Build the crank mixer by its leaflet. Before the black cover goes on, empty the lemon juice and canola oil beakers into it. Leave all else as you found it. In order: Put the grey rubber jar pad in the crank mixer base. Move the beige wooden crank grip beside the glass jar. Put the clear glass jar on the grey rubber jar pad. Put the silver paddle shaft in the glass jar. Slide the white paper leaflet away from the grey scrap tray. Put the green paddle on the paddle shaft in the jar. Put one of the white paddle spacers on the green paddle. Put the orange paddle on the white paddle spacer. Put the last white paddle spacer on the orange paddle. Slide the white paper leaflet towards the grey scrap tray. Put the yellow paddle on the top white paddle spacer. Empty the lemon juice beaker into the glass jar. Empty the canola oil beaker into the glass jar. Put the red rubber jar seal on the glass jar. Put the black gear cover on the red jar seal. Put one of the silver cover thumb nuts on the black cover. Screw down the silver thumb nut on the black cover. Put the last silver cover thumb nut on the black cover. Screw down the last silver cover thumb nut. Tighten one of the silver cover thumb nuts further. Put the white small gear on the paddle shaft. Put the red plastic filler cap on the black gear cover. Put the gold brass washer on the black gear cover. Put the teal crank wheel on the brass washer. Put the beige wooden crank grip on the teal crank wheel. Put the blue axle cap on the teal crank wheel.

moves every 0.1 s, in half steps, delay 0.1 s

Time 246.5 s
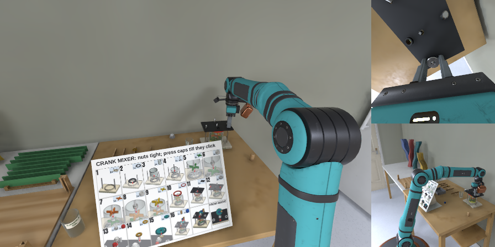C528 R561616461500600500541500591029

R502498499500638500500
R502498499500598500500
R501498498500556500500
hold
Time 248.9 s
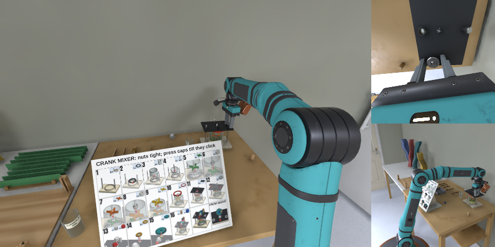C528 R561616461500600500461500592037

R501498498500348500500
R501498499500348500500
R501498497501348502500
R499498498501348502500
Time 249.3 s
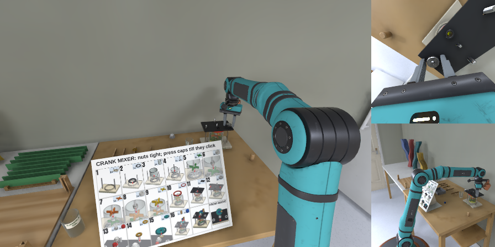C528 R561616461500600500403500526037

R500498498500348502500
R500496498500348500500
R500496498500348500500
R501496498500348500500
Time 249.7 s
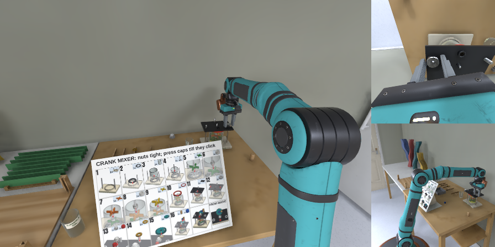C528 R561616461500600500410500457037

R501498498500348500500
R502498499500348500500
R501498497500348500500
R501498497500348500500
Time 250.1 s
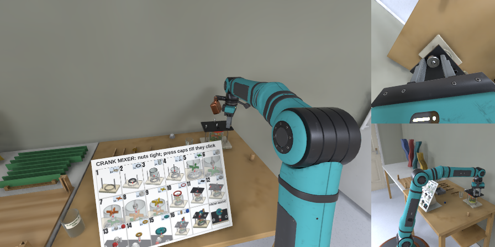C528 R561616461500600500469500405037

R500498498500350500500
R500498498500350500500
R501496498498348499500
R501496498498350499500
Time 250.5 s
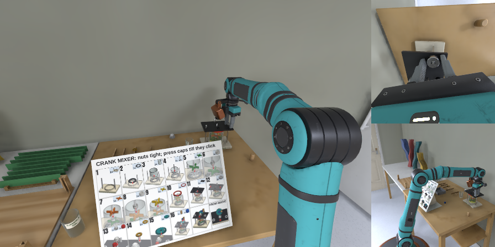C528 R561616461500600501546500411037

R501496498500384500500
R500498500500428500500
hold
R499498498
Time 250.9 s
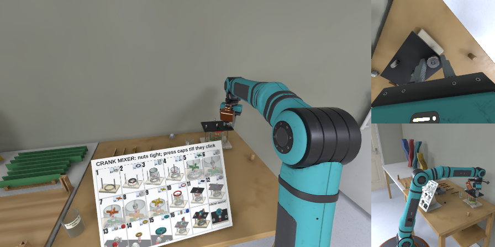C528 R561616461500600500591500459037

hold
hold
hold
hold
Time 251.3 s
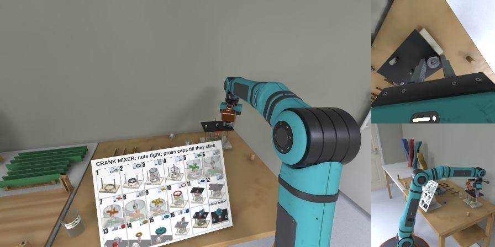C528 R561616461500600500593500464037

R501498497500500500463
hold
hold
hold
